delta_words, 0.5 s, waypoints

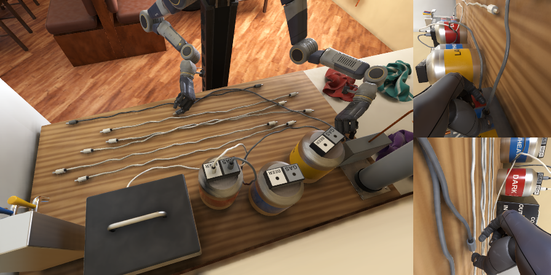R -123 708 578, -62 66 -42, 55 -2 -83, 12, tips 15 27 124, 15 66 125, 7 44 74, -10 40 66, -22 39 59. L 549 679 417, 19 69 -70, 96 0 27, 12, tips 15 -27 124, 15 -66 125, 7 -44 74, -10 -40 66, -21 -39 59. Base. Camera 736, 0 85 52, 100 0 0

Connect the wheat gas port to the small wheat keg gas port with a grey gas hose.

R down 16 away 1 ccw 1 close 10t500506500i501492500m500500500r500500500l500500500 L right 0 tipaway 0t500500500i500500500m500500500r500500499l501500500
